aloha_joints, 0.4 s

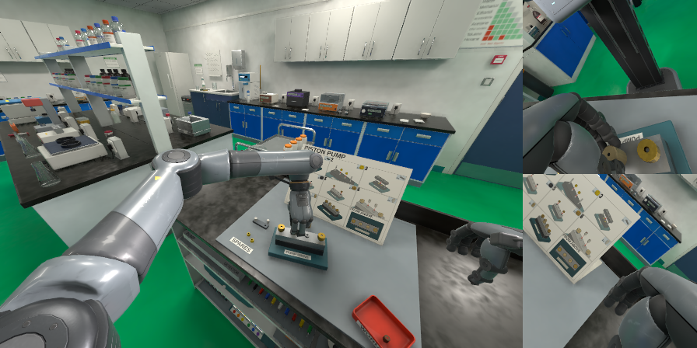R joints 52 103 -43 116 -95 59 -143, 515 -281 225, 0 0 -100, 100 0 0, 57, tips 17 10 124, 27 83 125, 6 84 125, -16 84 121. L joints 86 46 -81 79 127 -90 -103, 555 100 117, 8 5 -100, 87 49 10, 14, tips 16 -30 123, 25 -59 125, 6 -60 124, -13 -41 58. Torso joints 605. Base. Camera 133 37 583, 78 34 -52, 40 -92 0
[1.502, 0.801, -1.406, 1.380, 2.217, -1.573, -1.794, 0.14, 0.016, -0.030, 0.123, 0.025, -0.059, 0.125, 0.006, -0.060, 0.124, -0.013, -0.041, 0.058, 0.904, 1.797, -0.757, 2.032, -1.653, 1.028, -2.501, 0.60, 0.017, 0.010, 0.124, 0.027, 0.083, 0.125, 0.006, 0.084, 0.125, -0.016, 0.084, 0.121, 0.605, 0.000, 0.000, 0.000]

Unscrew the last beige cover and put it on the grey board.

[1.514, 1.069, -1.493, 1.711, 2.174, -1.014, -0.990, 0.00, 0.019, -0.047, 0.118, 0.024, -0.049, 0.122, 0.006, -0.053, 0.121, -0.013, -0.042, 0.057, 0.901, 1.798, -0.759, 2.033, -1.656, 1.023, -2.500, 0.60, 0.017, 0.010, 0.124, 0.027, 0.084, 0.125, 0.006, 0.083, 0.125, -0.016, 0.084, 0.121, 0.607, 0.000, 0.000, 0.000]
